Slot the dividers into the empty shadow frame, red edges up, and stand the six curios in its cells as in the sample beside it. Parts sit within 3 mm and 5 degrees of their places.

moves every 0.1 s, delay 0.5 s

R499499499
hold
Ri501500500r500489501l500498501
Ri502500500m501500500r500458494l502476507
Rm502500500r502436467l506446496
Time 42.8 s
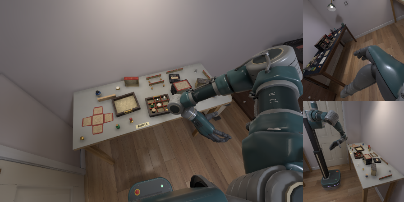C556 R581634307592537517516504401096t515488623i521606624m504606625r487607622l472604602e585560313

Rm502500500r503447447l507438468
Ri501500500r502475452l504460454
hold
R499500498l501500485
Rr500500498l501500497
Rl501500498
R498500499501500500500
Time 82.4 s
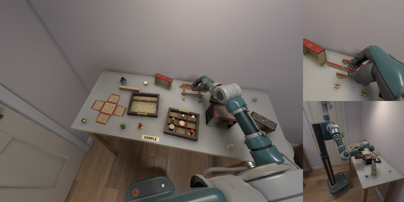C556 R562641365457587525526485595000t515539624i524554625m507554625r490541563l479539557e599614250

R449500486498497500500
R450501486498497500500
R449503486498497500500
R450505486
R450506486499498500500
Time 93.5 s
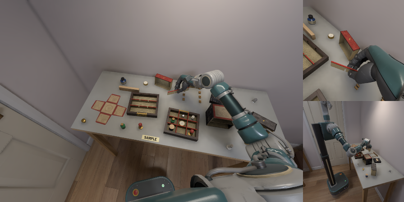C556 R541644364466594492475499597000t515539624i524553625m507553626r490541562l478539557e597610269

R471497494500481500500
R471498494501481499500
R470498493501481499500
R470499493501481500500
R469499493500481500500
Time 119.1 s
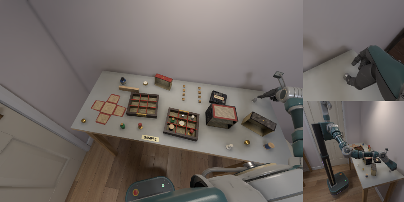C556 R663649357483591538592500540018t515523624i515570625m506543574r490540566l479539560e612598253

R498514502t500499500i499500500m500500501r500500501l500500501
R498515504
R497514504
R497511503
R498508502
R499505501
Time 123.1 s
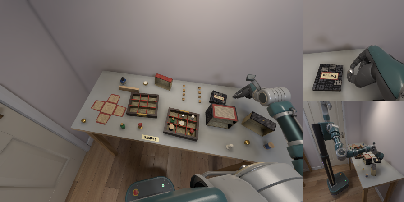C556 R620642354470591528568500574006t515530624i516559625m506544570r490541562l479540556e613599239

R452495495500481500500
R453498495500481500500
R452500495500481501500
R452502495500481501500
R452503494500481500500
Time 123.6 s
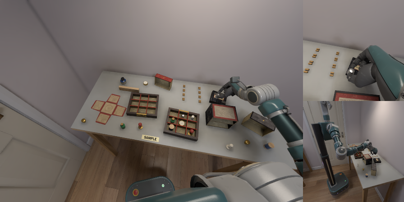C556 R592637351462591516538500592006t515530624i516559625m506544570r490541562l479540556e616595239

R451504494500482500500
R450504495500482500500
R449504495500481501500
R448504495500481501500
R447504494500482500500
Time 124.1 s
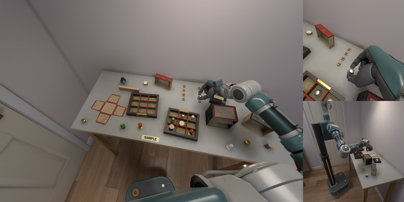C556 R567636349459591502504500600006t515530624i516559625m506544570r490541562l479540556e617592247

R446504494501482500500
R446504494501482500500
R446504494500483500500
R446504494500484500500
R445506494500485501500
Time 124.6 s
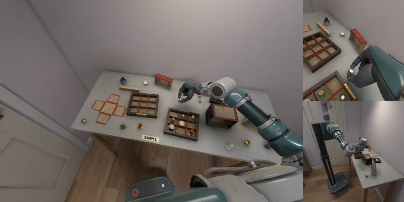C556 R540639346461591487470500595006t515530624i516559625m506544570r490541562l479540556e611598259

R448508494500487501500
R452510495500489500500
R465514496501492500500
R482519497
R496517498
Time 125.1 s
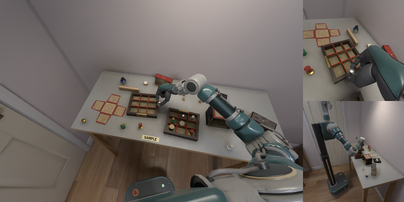C556 R512641343467591476441500581006t515530624i516559625m506544570r490541562l479540556e596608274

R501509499
R500502499
hold
hold
R499499499
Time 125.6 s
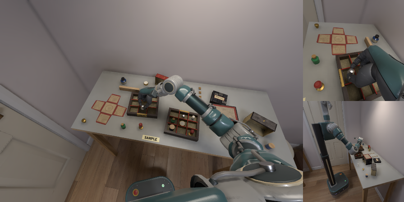C556 R492648341471591471428499569006t515530624i516559625m506544570r490541562l479540556e582615281

hold
R498501501499500498500
R497502502
R497504501499500498500
R498507499
R499509499
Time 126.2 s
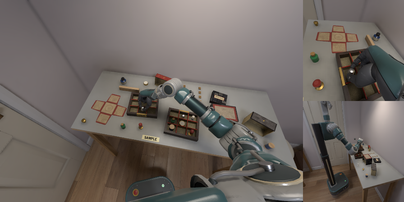C556 R491651341471591471428499569006t515530624i516559625m506544570r490541562l479540556e581615281

R500510499
R500509499
R499507499
R499505499
R499504499
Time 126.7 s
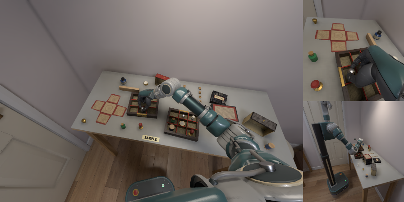C556 R491653341473591469428502569006t515530624i516559625m506544570r490541562l479540556e580616282

hold
hold
hold
hold
hold
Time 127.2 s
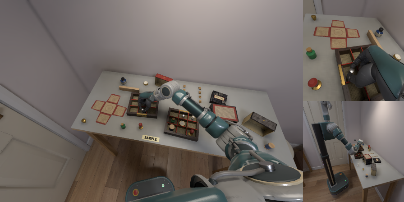C556 R491657341473591469428502569006t515530624i516559625m506544570r490541562l479540556e579617281

R500500499
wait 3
Rt500502500i500499500
Rt499500500i500499500
R499498499t500499500i500501500
R499497499
R499495499
R499493499
R500492499
R500492499t500501500i499503500m500500502r500500502l500500501
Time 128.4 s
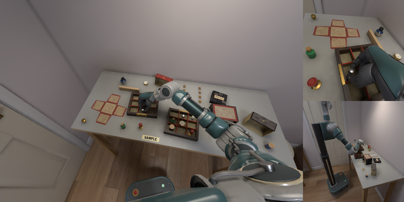C556 R491658342473591469428502569007t515530624i516560625m506544570r490541562l479540556e579617281

R499493499l500499502
R499496499m500500502l500499503
Rm500500502r500500502
hold
hold
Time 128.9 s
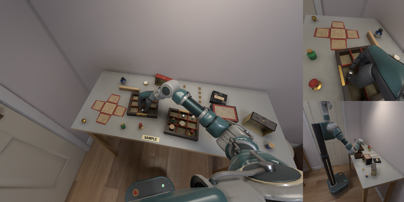C556 R491655342473591469428502569008t515529624i516560625m506544570r490541562l479540556e579616281

R503491497500501500500t500494500i500507500r500499501
R509482495500503500500t500488500i500512500
R523481490501507501500
R538485484501512501500
R548489480500515501500
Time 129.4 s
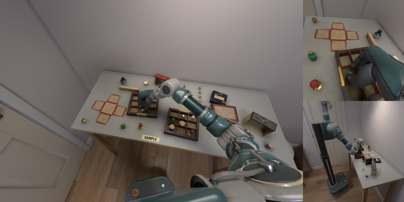C556 R491654342473591469428502569008t515530624i515563625m507544574r490541565l478539559e579616282

R550490479500517502500
R548491480500519502500
R545492480501519501500e537477455
R543492481501519501500e531476455
R541493482500518501500e526475456
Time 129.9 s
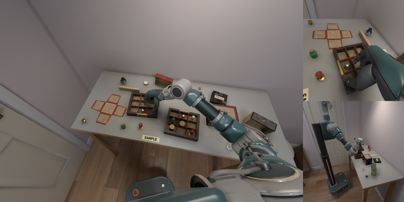C556 R503646337469591474438501578025t515519624i515575625m506544574r490540566l479539559e590613275

R540493483500518501500
R538494483500519501500
R537494483501519501500
R537495484501519501500
R537495484500519501500
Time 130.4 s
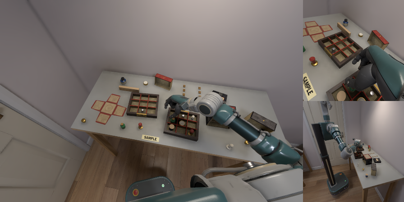C556 R528641328459590488468498595026t515518624i515575625m506544574r490540566l479539559e611601252

R537495484500519501500
R536495485501519501500
R536496485501520501500
R535496485500520501500
R535496486500519501500
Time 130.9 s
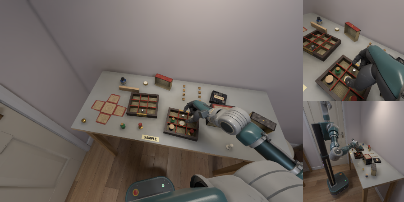C556 R549638321455589504502496600026t515518624i515575625m506544574r490540566l479539559e615594227

R535498487501519501500e472506468
R535500487501519501500e464515471
R535502486500519501500e464516476
R535503486500519501500e470511481
R536505486501519501500e474508485
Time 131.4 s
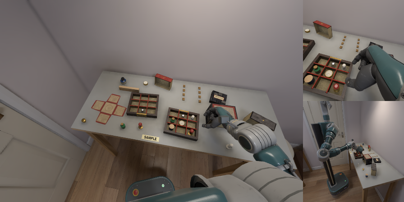C556 R569635313458588521537496593026t515518624i515575625m506544574r490540566l479539559e605596202

R536506486501519501500e476508488
R536505486501520502500e478509492
R537505487501520501500e480510496
R539506486500519501500e487506497
R540507485500519501500e490505499
